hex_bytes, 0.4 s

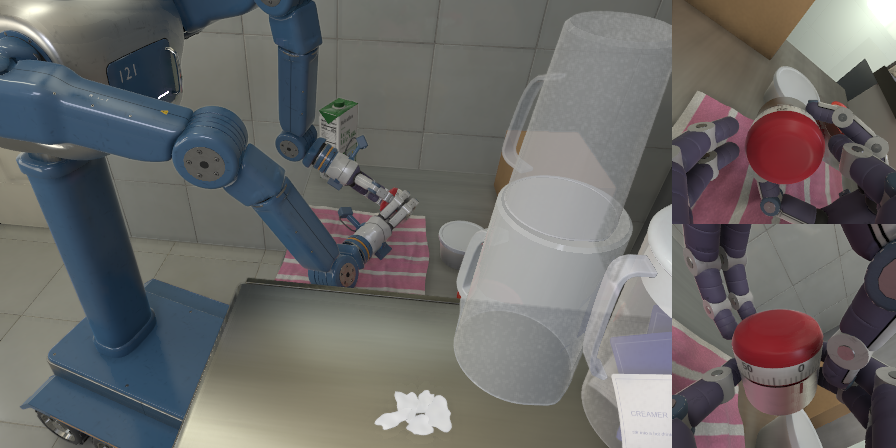R 142 623 858, 61 -4 79, 35 -88 -31, 55, tips 0 -39 145, 12 32 146, -12 32 146. L 119 611 873, 84 45 -29, 2 -56 -83, 73, tips 0 46 146, 12 -45 147, -12 -45 147. Camera 717, 0 61 79, 100 -1 0

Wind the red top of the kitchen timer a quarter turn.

800800800800800800AF680080080080080080080080080080B7FF7FC7FD8477E46B4800800800800800800800800800
